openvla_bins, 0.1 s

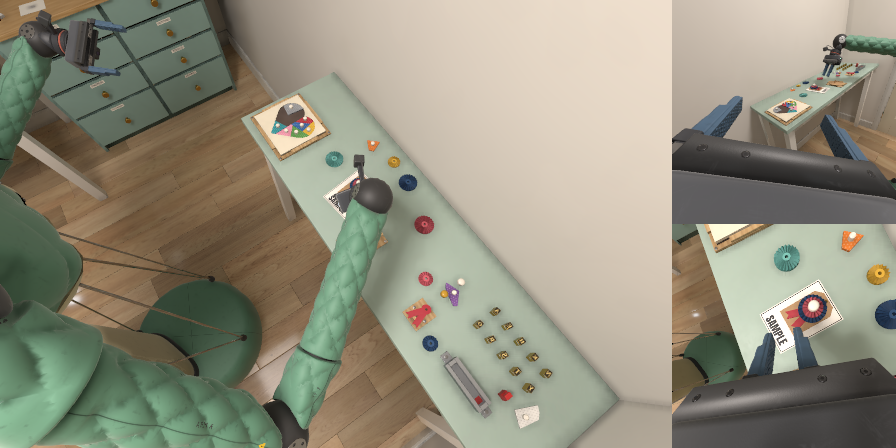R 38 -83 934, -20 -13 97, 92 -37 14, 27. L -597 -473 922, 99 14 1, -14 99 -1, 110. Base. Camera 936, -1 -38 -92

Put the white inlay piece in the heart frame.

140 142 122 128 132 138 62 128 128 128 128 128 128 255 128 128 128
